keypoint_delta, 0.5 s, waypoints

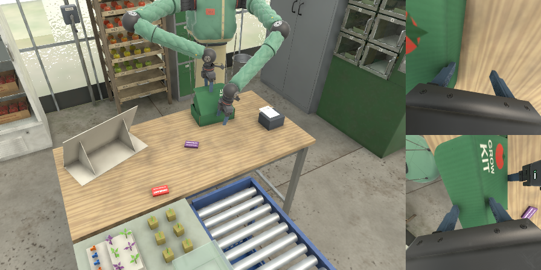R 35 937 1630, 0 100 0, 37 0 -93, 69. L 114 1069 1475, -21 98 5, 37 12 -92, 80. Base. Camera 1135, 0 63 78, 100 0 0

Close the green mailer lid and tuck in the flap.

R497525509508507478504493486 L500500498502500496498500504 B500500500
